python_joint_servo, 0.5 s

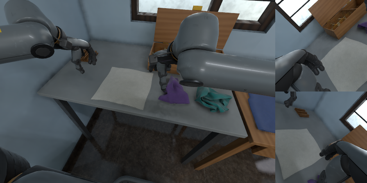R joints 79 59 -62 134 64 -79 69, 477 9 200, 0 1 -100, 90 43 0, 92, tips 17 -8 123, 28 100 125, 6 102 125, -13 40 67. L joints 90 117 -82 141 87 -53 39, 483 299 205, -1 0 -100, -98 19 1, 46, tips 17 -16 124, 26 -78 125, 6 -78 125, -13 -40 66. Torso joints 535. Base. Head 12 49. Camera 127 16 507, 65 13 -75, 20 -98 0
right.servo_j([1.374, 1.029, -1.077, 2.345, 1.116, -1.374, 1.207])
right.gripper.move(0.092)
right.move_thumb(0.017, -0.008, 0.123)
right.move_index(0.028, 0.100, 0.125)
right.move_middle(0.006, 0.102, 0.125)
right.move_ring(-0.013, 0.040, 0.067)
left.servo_j([1.568, 2.045, -1.438, 2.456, 1.513, -0.923, 0.672])
left.gripper.move(0.046)
left.move_thumb(0.017, -0.016, 0.124)
left.move_index(0.026, -0.078, 0.125)
left.move_middle(0.006, -0.078, 0.125)
left.move_ring(-0.013, -0.040, 0.066)
torso.move(0.535)
base.move(0.000, 0.000, 0.000)
head.move(0.202, 0.851)

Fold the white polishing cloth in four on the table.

right.servo_j([1.384, 0.821, -1.236, 2.296, 0.911, -1.541, 1.555])
right.gripper.move(0.066)
right.move_thumb(0.017, 0.005, 0.124)
right.move_index(0.027, 0.086, 0.125)
right.move_middle(0.006, 0.087, 0.125)
left.servo_j([1.533, 2.045, -1.613, 2.511, 1.245, -0.835, 0.860])
left.gripper.move(0.041)
left.move_thumb(0.017, -0.018, 0.124)
left.move_index(0.026, -0.076, 0.125)
left.move_middle(0.006, -0.077, 0.125)
head.move(0.203, 0.848)
